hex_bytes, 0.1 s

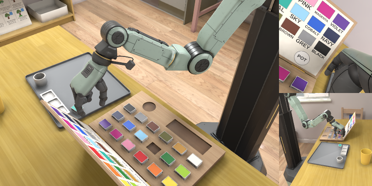R -160 656 628, 1 100 0, -78 1 -62, 36, tips 20 18 149, 20 94 150, 8 52 89, -14 48 79. Base. Camera 1607, 0 68 73, 100 0 0

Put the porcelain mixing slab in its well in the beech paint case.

6ED8708017FD80280AAF8800800800800800800800800800800800800800800800
